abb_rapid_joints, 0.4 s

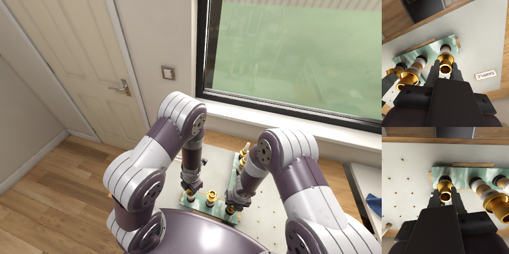R joints -25 19 47 114 -73 0 -93, 281 -86 137, 0 0 -100, -21 98 0, 29. L joints -19 19 37 125 26 0 142, 282 113 166, 0 0 -100, 52 85 0, 29. Torso joints 805. Base. Camera 17 25 900, 64 22 -74, 32 -95 0
T_ROB_R: MoveAbsJ [-24.9,18.9,47.2,114.2,-73.5,0.0,-93.5], vmax, fine, tool0;
T_ROB_R: g_MoveTo 28.8;
T_ROB_L: MoveAbsJ [-19.0,18.7,36.5,125.0,26.2,0.0,141.5], vmax, fine, tool0;
T_ROB_L: g_MoveTo 28.6;
Set_torso [805.1];
Set_base [0.0,0.0,0.0];

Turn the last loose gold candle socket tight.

T_ROB_R: MoveAbsJ [-24.7,18.8,47.6,114.0,-53.6,-0.2,-73.1], vmax, fine, tool0;
T_ROB_R: g_MoveTo 16.7;
T_ROB_L: MoveAbsJ [-18.9,20.4,34.0,126.5,7.5,-0.7,119.0], vmax, fine, tool0;
T_ROB_L: g_MoveTo 16.8;
Set_base [0.1,0.0,0.0];
